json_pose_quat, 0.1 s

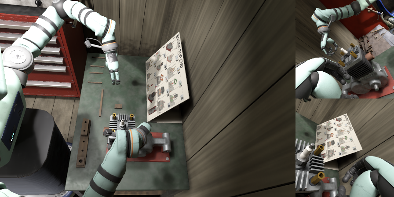R 588 -54 1069, 2 4 -100, 64 76 4, 3, tips 14 28 91, 15 50 92, 5 37 61. L 473 187 1082, 8 -19 -98, -37 91 -21, 31, tips 13 -18 105, 20 -61 105, 5 -61 105. Base. Camera 512 -331 1797, 12 51 -85, 99 -2 13
{"right": {"position": [0.588, -0.054, 1.069], "rotation": [0.004, 0.343, 0.939, 0.021], "gripper": 0.003, "thumb": [0.014, 0.028, 0.091], "index": [0.015, 0.050, 0.092], "middle": [0.005, 0.037, 0.061]}, "left": {"position": [0.473, 0.187, 1.082], "rotation": [0.020, -0.191, 0.976, -0.104], "gripper": 0.031, "thumb": [0.013, -0.018, 0.105], "index": [0.020, -0.061, 0.105], "middle": [0.005, -0.061, 0.105]}, "base": [0.000, 0.000, 0.000]}

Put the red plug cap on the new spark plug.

{"right": {"position": [0.608, -0.080, 1.019], "rotation": [0.010, 0.302, 0.952, 0.051], "gripper": 0.021, "thumb": [0.013, 0.016, 0.091], "index": [0.013, 0.063, 0.092], "middle": [0.005, 0.037, 0.062]}, "left": {"position": [0.474, 0.186, 1.082], "index": [0.020, -0.060, 0.105]}}
